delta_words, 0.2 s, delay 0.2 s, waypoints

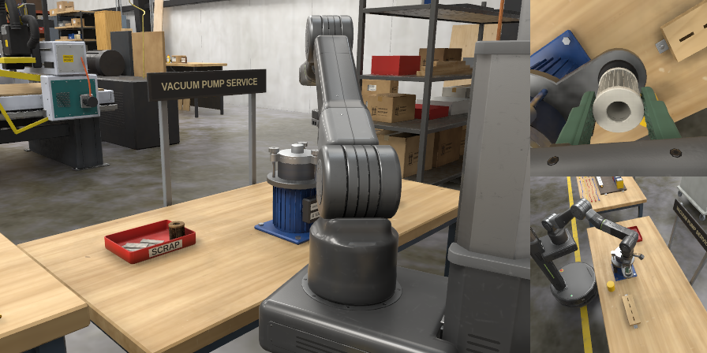R 201 289 1463, 0 100 0, 95 0 31, 43. Base. Camera 514, 0 25 97, 100 0 0

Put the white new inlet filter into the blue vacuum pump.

R left 1 down 9 away 1 cw 1 close 4 B500501500
